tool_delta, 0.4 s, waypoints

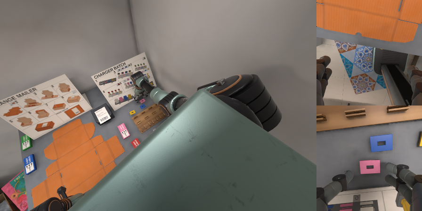R -131 773 510, 0 100 0, -84 0 -54, 54, tips 0 -36 145, 12 35 146, -12 35 146. L -331 675 -116, 0 100 0, 72 0 69, 126, tips 0 75 145, 12 -74 147, -12 -74 147. Base. Camera 816, 0 87 50, 100 0 0

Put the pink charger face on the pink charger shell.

R502502527500500500501t500500500i500500500m500500500 L500500500500500500500
